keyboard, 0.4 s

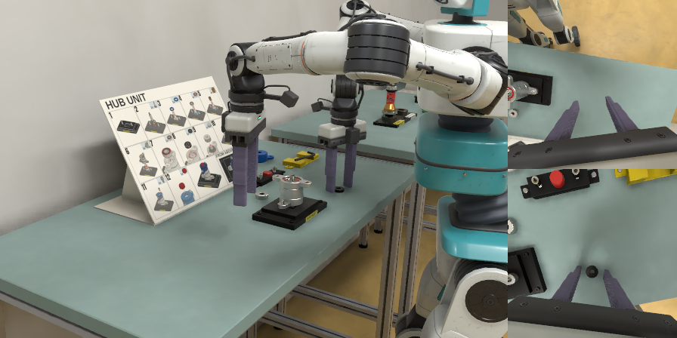R 231 514 1449, 0 100 1, 79 -1 61, 54. L -10 403 1080, 0 100 0, -25 0 -97, 64. Base. Camera 531, 1 31 95, 100 -2 0

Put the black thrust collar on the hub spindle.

R> f1 x40
